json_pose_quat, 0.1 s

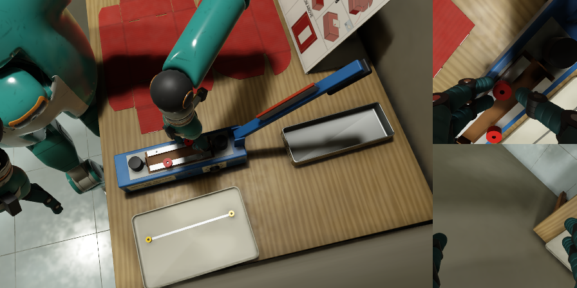R 391 -91 285, 20 -43 -88, -27 84 -48, 126, tips 0 -75 146, 12 74 147, -12 74 147. L 362 254 106, 0 0 -100, 96 30 0, 23, tips 0 20 145, 12 -20 146, -12 -20 146. Base. Camera 643 172 829, -30 17 -94, 58 81 -5
{"right": {"position": [0.391, -0.091, 0.285], "rotation": [0.067, -0.160, 0.956, -0.238], "gripper": 0.126, "thumb": [0.000, -0.075, 0.146], "index": [0.012, 0.074, 0.147], "middle": [-0.012, 0.074, 0.147]}, "left": {"position": [0.362, 0.254, 0.106], "rotation": [0.002, 0.593, 0.805, 0.001], "gripper": 0.023, "thumb": [0.000, 0.020, 0.145], "index": [0.012, -0.020, 0.146], "middle": [-0.012, -0.020, 0.146]}, "base": [0.000, 0.000, 0.000]}

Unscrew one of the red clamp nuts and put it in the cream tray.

{"left": {"position": [0.362, 0.252, 0.106], "rotation": [0.003, 0.769, 0.639, 0.003], "gripper": 0.025, "thumb": [0.000, 0.021, 0.145]}}
